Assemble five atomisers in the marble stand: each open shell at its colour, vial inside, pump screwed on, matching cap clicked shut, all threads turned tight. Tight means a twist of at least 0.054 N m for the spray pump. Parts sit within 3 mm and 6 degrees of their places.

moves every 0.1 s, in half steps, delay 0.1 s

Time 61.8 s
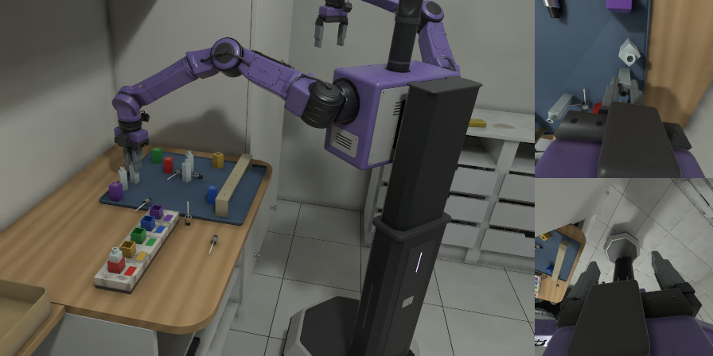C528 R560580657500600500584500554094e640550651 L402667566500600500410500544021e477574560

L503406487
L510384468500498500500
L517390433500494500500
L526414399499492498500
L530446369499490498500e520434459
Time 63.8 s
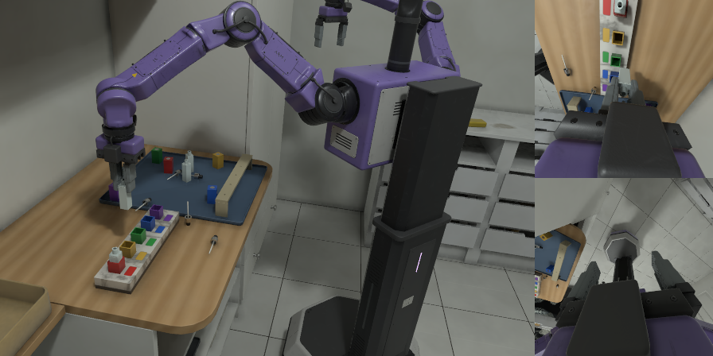C528 R560580657500600500584500554094e640550651 L423637473500600501402500521021e483548518

L512586447498496501500
L506586476
L502560493
L500532500
hold
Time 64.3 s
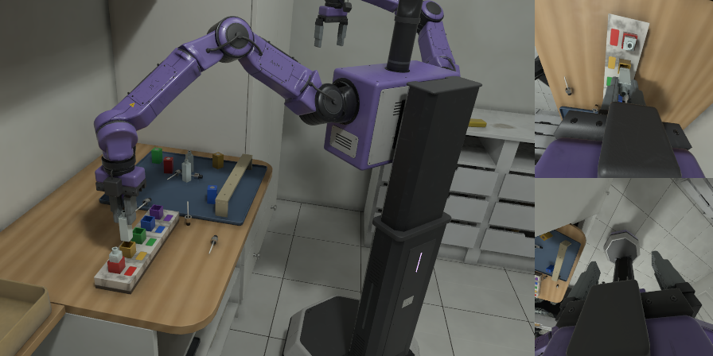C528 R559580657500600500584500554094e640550651 L425652464500600500402500518021e479555513

hold
hold
hold
L501502502
L501506502500498500500
L501510502500496500500
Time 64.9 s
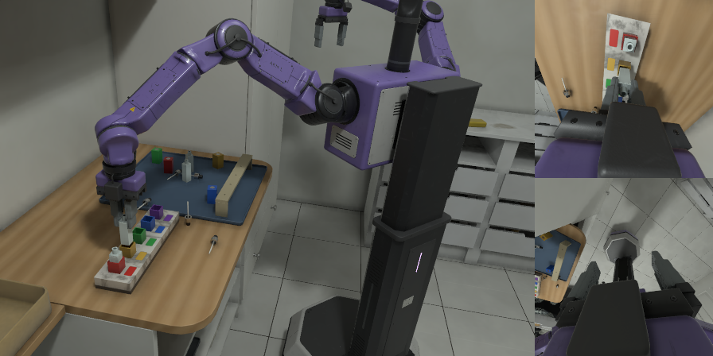C528 R560580657500600500584500554094e640550651 L425653464500600500402500518021e479555513

L500512500
L500512500
L500514500
L502514499
L502514499
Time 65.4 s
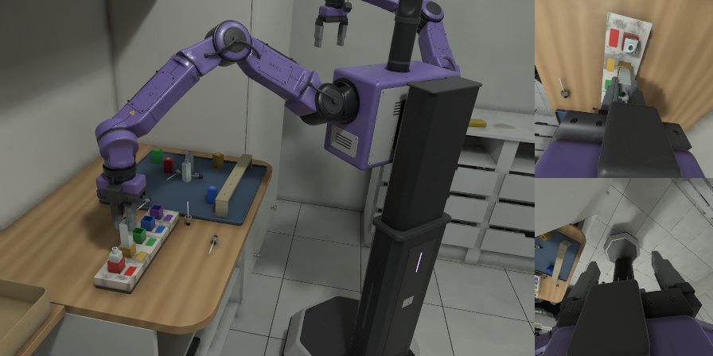C528 R560580657500600500584500554094e640550651 L425655464500600500401500517021e478556512

L500514500
L500514500
L500516500
L500516500
L500516500
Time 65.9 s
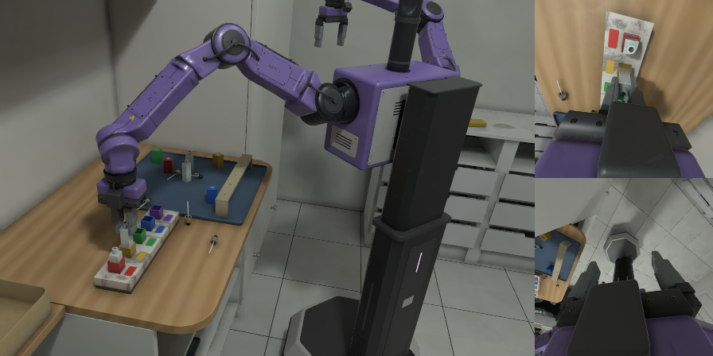C528 R560580657500600500584500554094e640550651 L425658464500600500401500517021e477558511

L500514500
L500514500
L500514500
L500514500
L502514499
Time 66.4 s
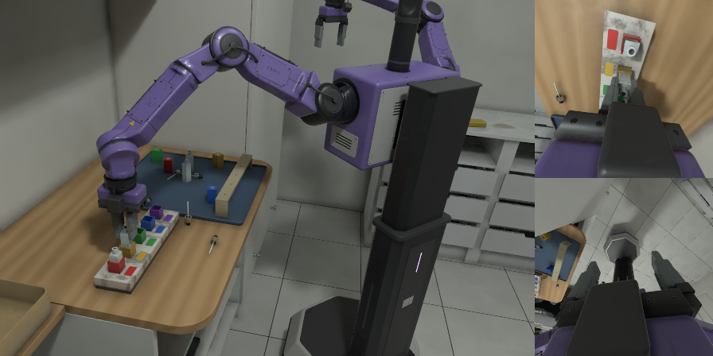C528 R560580657500600500584500554094e640550651 L425661464500600500401500517021e477559511

L502516499
L502516499
L501516502
L501514502
L501514502
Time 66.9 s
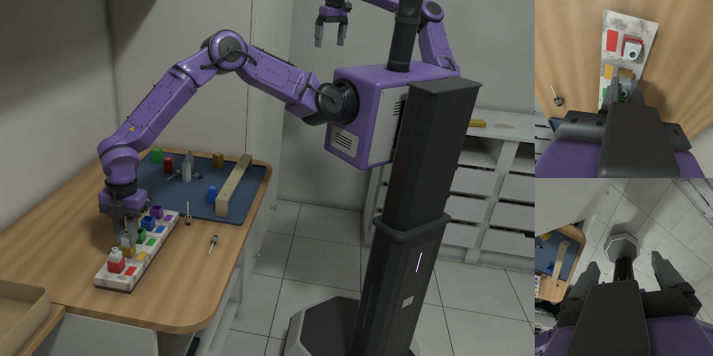C528 R560580657500600500584500554094e640550651 L425665464500600500401500517021e476561510

L500510500
L500506500
L500500500
hold
hold
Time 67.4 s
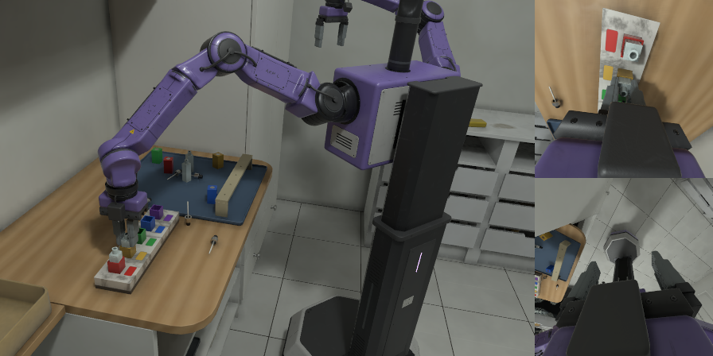C528 R560580657500600500584500554094e640550651 L425666464500600500401500517021e476562510

hold
hold
hold
L500500500500500500511
hold
hold
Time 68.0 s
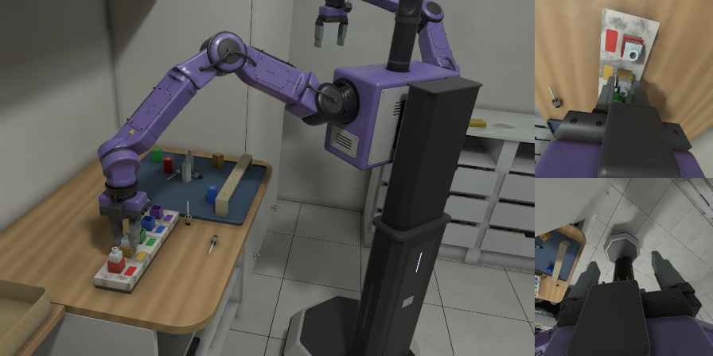C528 R560580657500600500584500554094e640550651 L425666464500600500401500517032e476562510

hold
L500492500
L500468500
L502442508500502500503
L505420534500504500500
L512416567500508500500
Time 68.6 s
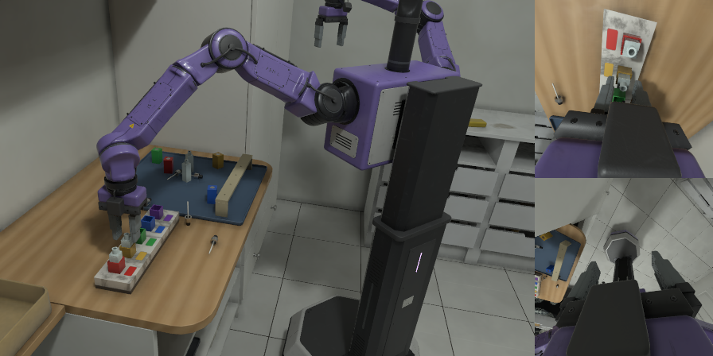C528 R560580657500600500584500554094e640549651 L425659465500600500402500517035e478557512

L517438605500514500500
L520466633500518500500
L523490649499520498500
L524500653501520498500
L524504655501520498500
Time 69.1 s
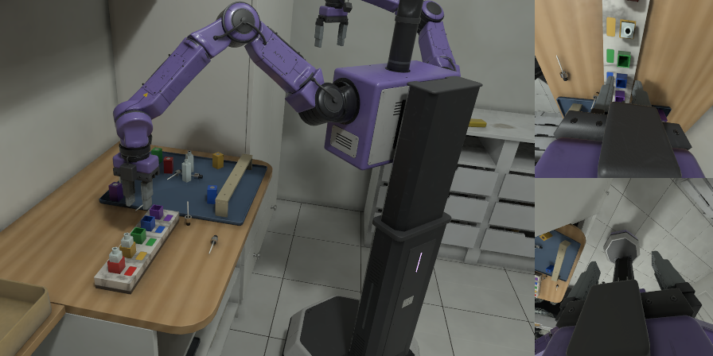C528 R560580657500600500584500554094e640549651 L429651490500600500404500528035e484545528

L526502655502520499500
L526502655500520500500
L524500655500520500500
L524502655500520500500
L524502655502520499500
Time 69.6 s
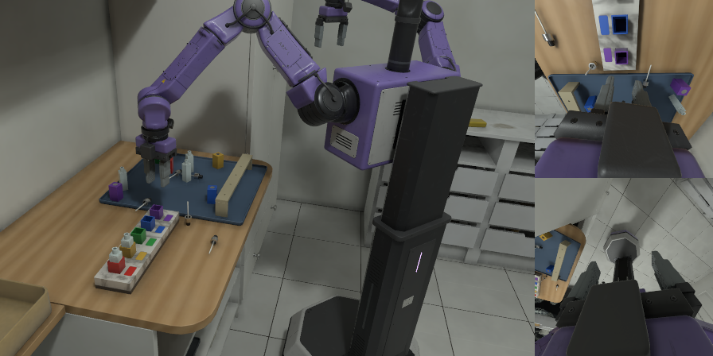C528 R560580657500600500584500554094e640549651 L434651517500600499408500540035e491541541

L524502655502520499500
L524502655502520499500
L524502655502520499500
L524502655502520499500
L524502655502520499500e540514568
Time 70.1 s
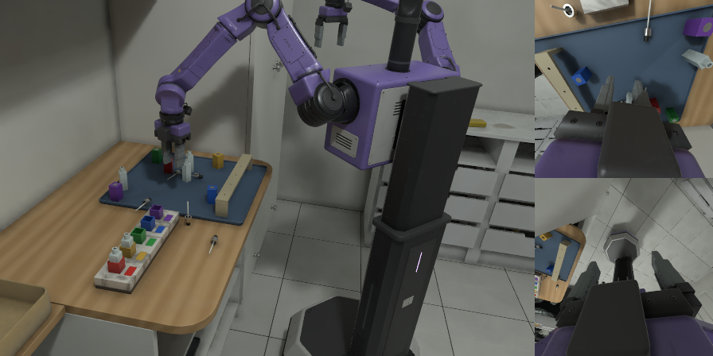C528 R560580657500600500584500554094e640549651 L439652551500600500415500553035e501540557

L522506647502518499500e535518565
L518524617500514500500e517526553
L514540579500510500500e498528536
L507538540e489522520
L502524516502502499500e492512508
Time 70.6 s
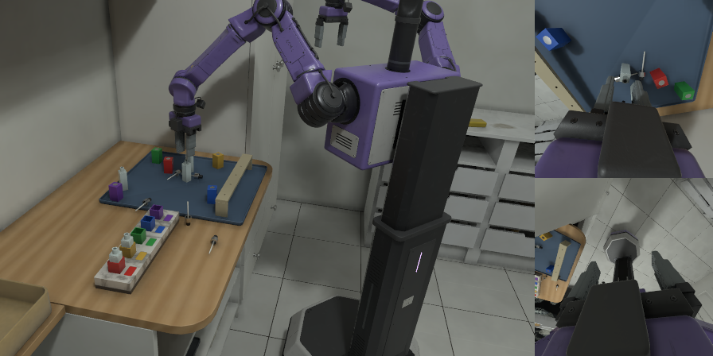C528 R560580657500600500584500554094e640550651 L443656572500600499420500561035e505543567

L499508504
hold
hold
L500502500
L500518500
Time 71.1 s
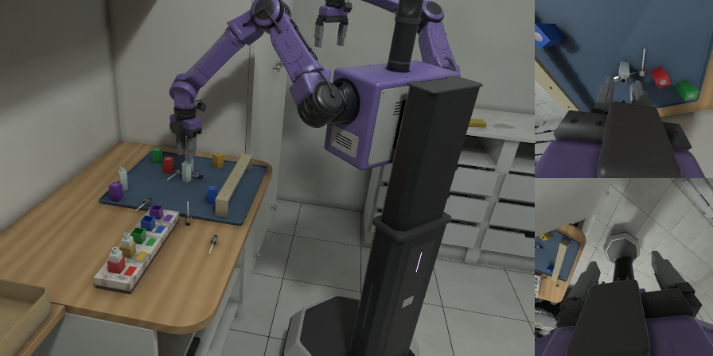C528 R560580657500600500584500554094e640550651 L443658573500600500421500561035e504545568

L501538498
L501552498500502500500
L502554499
L500540500
hold
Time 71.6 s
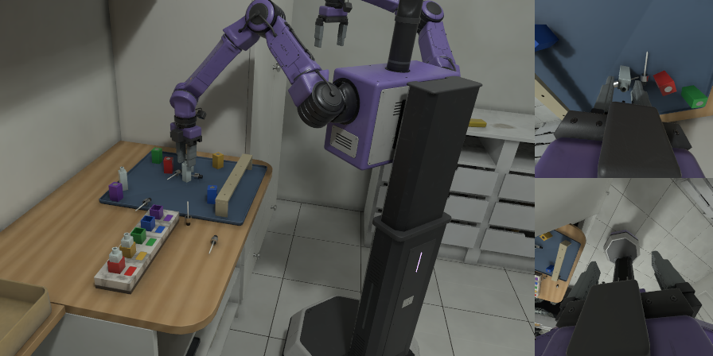C528 R560580657500600500584500554094e640550651 L443665573500600500421500562035e500548568

hold
L500500500500500500480
hold
hold
hold
L500496500500500500493
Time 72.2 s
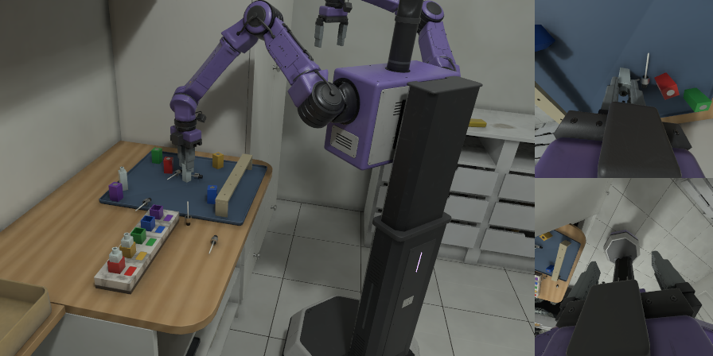C528 R560580657500600500584500554094e640550651 L443667573500600500421500562020e499550569

L499474498500500500504
L499452488500498500500
L493436454500492500500
L489438416500486500500
L483452380500482500500
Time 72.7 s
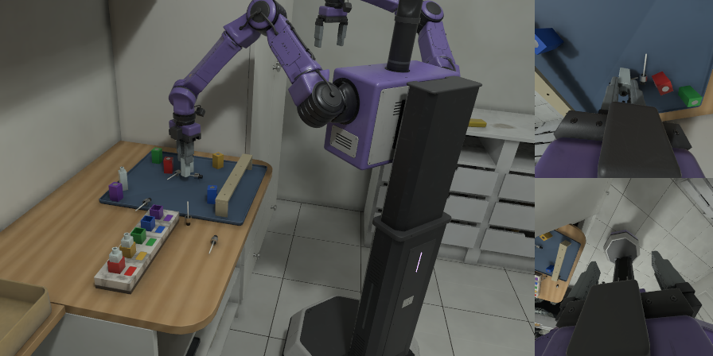C528 R560580657500600500584500554094e640550651 L442659568500600500419500559020e501545565

L480468362500480500500
L478480355500480500500
L480484354500480500500
L478484355498480501500
L480484354498478501500e470498444
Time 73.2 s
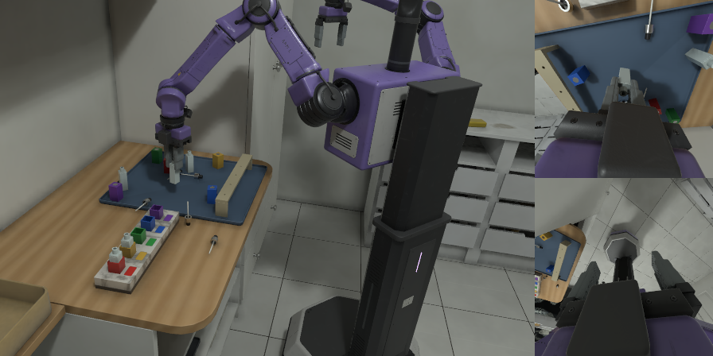C528 R560580657500600500584500554094e640550651 L438654540500600501412500548020e497540552

L480482354498478501500
L478482353498478501500
L478482353500478500500
L478484353500478500500
L480484354500478500500
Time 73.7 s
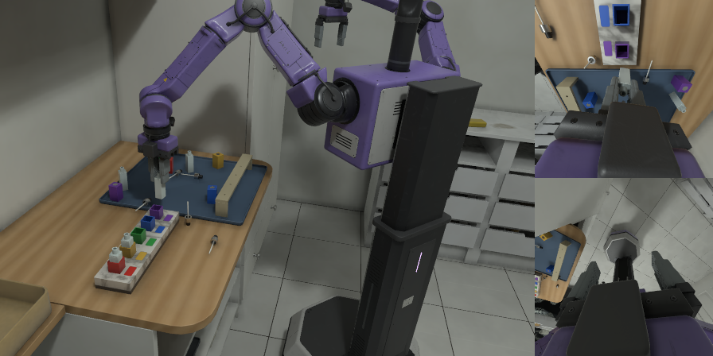C528 R560580657500600500584500554094e640549651 L433651511500600501406500534020e490541539

L480484354498480501500
L480484354498480501500
L480488360498480501500
L483508388498484501500
L489530422498488501500
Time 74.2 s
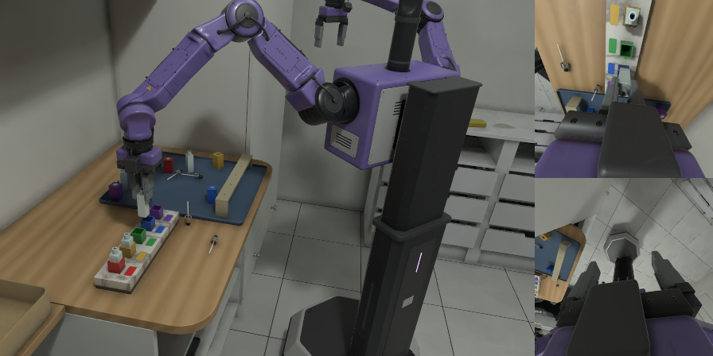C528 R560580657500600500584500554094e640549651 L429648483500600501402500520020e484546524

L495532460
L498522484
hold
L500500500500500500500
hold
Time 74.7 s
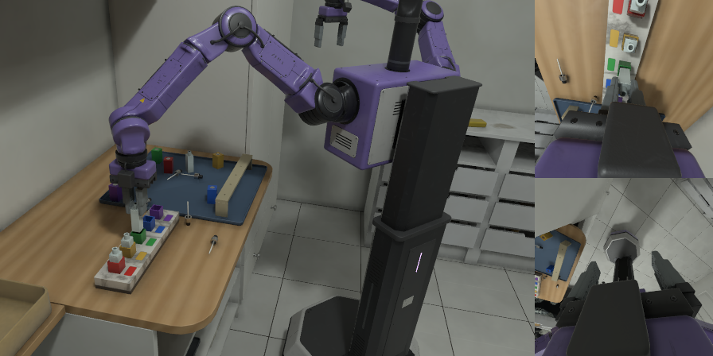C528 R560580657500600500584500554094e640549651 L428652478500600500402500518020e482549521

L500500500
hold
L501504502
L501506504
L503508503
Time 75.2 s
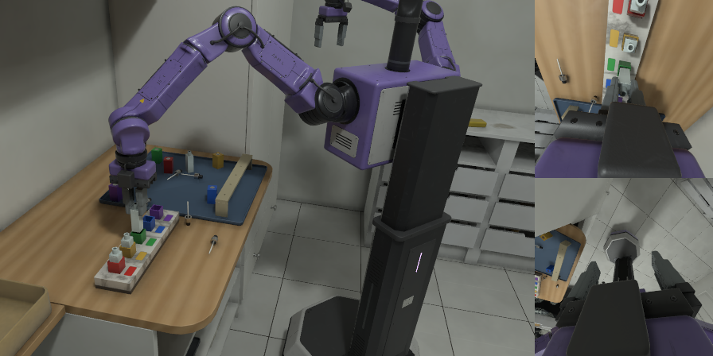C528 R560580657500600500584500554094e640549651 L428653478500600500402500518020e481549521

L501510502
L500512500
L500514500
L500514500
L500514500
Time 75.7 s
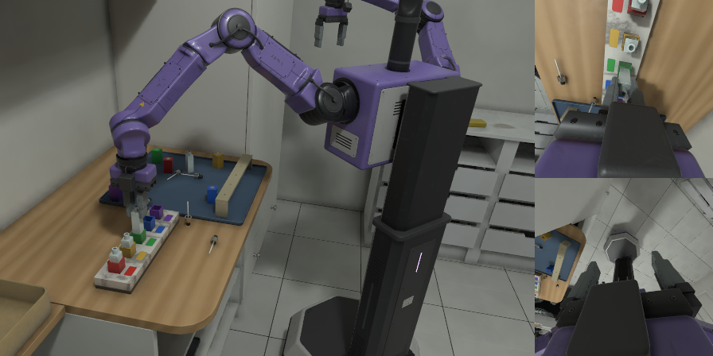C528 R560580657500600500584500554094e640549651 L428655478500600500402500518020e481550521

L500516500
L500516500
L500516500
L500514500
L500514500
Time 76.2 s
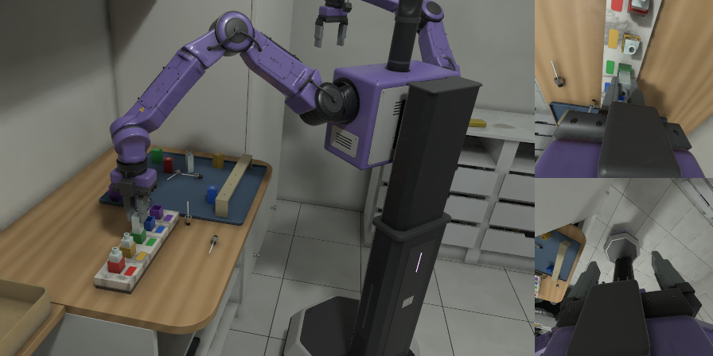C528 R560580657500600500584500554094e640549651 L428659478500600500402500518020e480552520

L502514499
L502516499
L502516499
L500516500
L500514500
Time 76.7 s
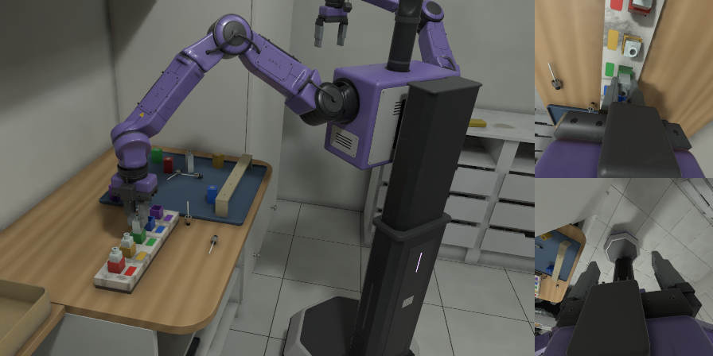C528 R560580657500600500584500554094e640549651 L428662478500600500402500518020e479554519

L500514500
L500514500
L500514500
L500514500
L500510500
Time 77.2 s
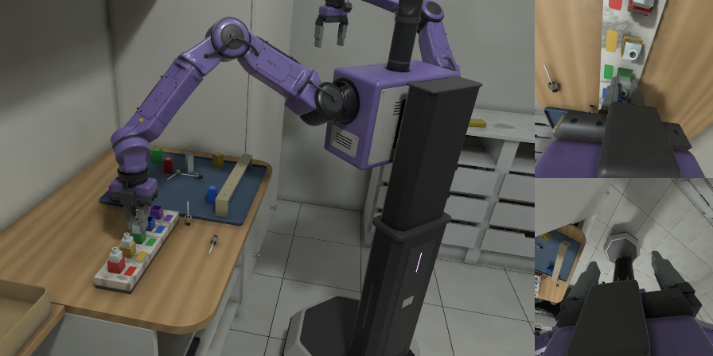C528 R560580657500600500584500554094e640549651 L428664478500600500402500518020e478555519

L500506500
hold
hold
L500502500500498500511
hold
hold
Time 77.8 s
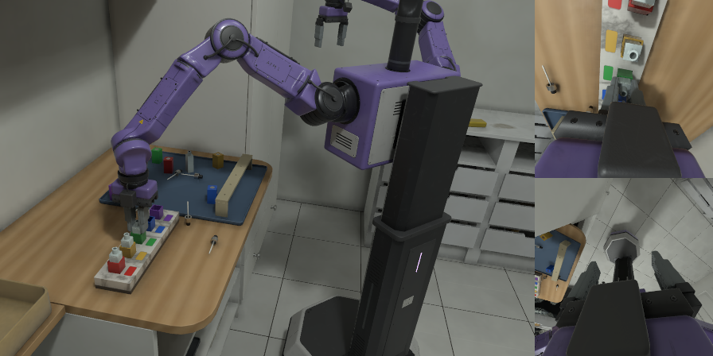C528 R560580657500600500584500554094e640549651 L428665478500600500402500517032e477556518

L500500500500500500500
L500486500
L500462500
L497436511500498500500
L487414535500492500500
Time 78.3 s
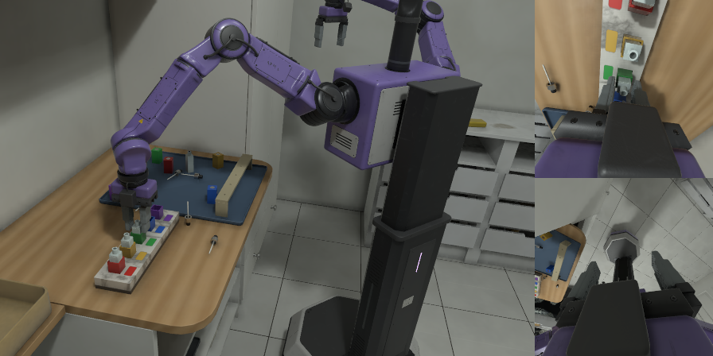C528 R560580657500600500584500554094e640549651 L428663478500600500401500517031e479553519

L475418565500484500503
L459444599500474500500
L449474622500468500500
L442496636500466500500
L441504639500466500500
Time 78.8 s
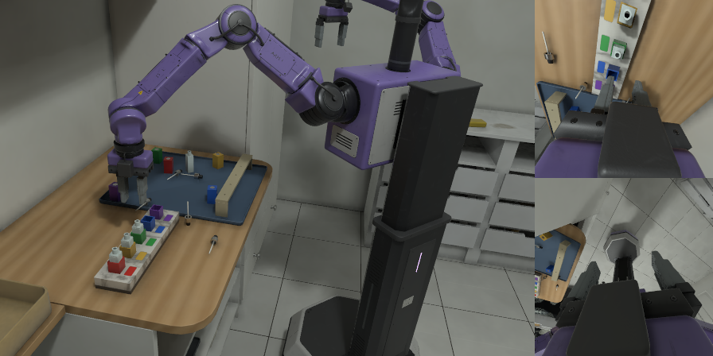C528 R560580657500600500584500554094e640549651 L421651494500600500400500503034e481550532

L443504638502466499500e492530575
L443504638502464499500
L444502640502464499500
L442504641500464500500
L442504641500464500500
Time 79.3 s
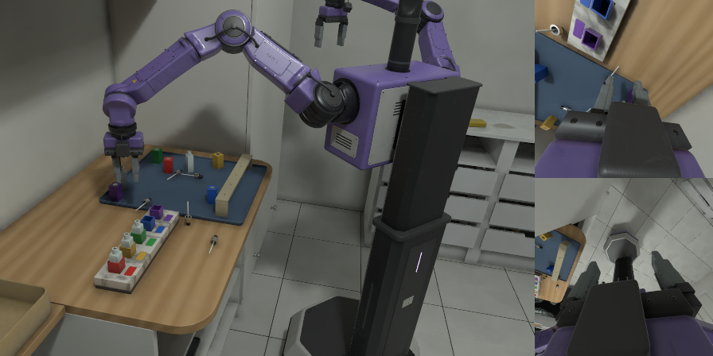C528 R560580657500600500584500554094e640550651 L410652521500600500402500479034e479557546

L441504639501464502500
L443504638501464502500
L449512624501468502500
L462530594500476500500
L476540556502484499500
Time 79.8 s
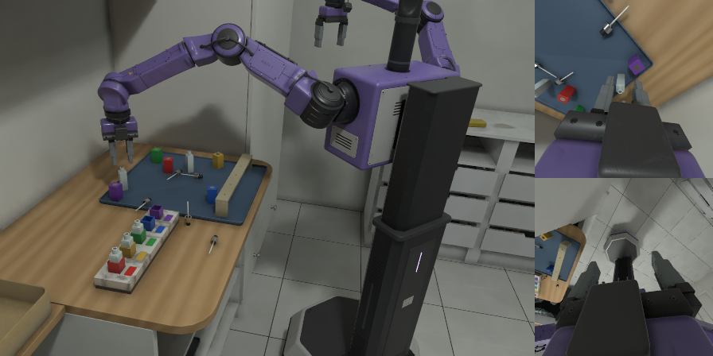C528 R560580657500600500584500554094e640550651 L400652546500600499409500458034e477565553

L488534524
L496518507
hold
L500500500501500502500
L500498500
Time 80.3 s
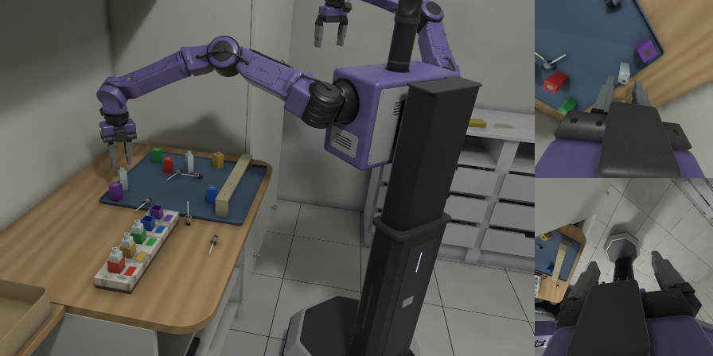C528 R560580657500600500584500554094e640550651 L397658553501600500412501452034e475572554

hold
L500502500
L500518500500498500500
L500536500500494500500
L500550500
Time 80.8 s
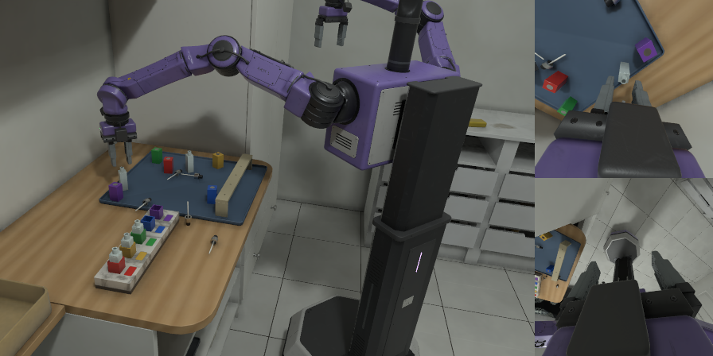C528 R560580657500600500584500554094e640550651 L397659554500600500412500452034e475573554

L500554500
L500542500
hold
hold
L502500499500500500480
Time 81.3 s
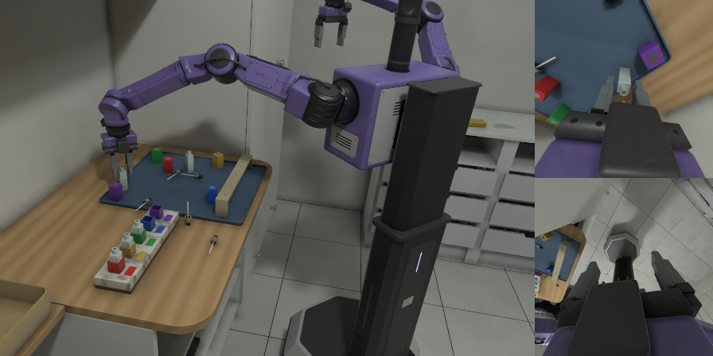C528 R560580657500600500584500554094e640550651 L397667554500600500413500450034e474578554

hold
L500500500
hold
L500496500
L500476500500500500493
L501448498e510470506
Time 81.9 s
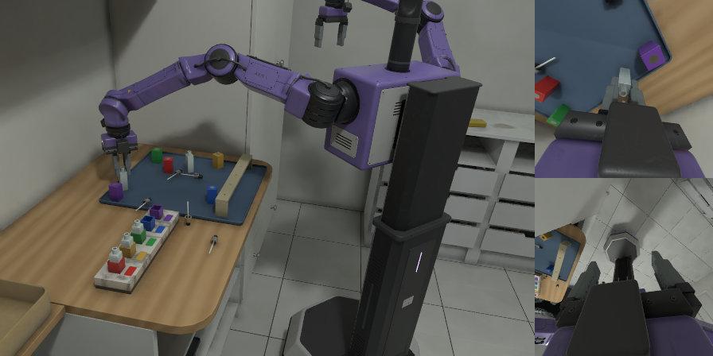C528 R560580657500600500584500554094e640550651 L397667554500600500413500450021e474577554

L510416483500506500500
L524398460500514500500
L544410426500524500500
L560438396500534500500
L570468377499540498500
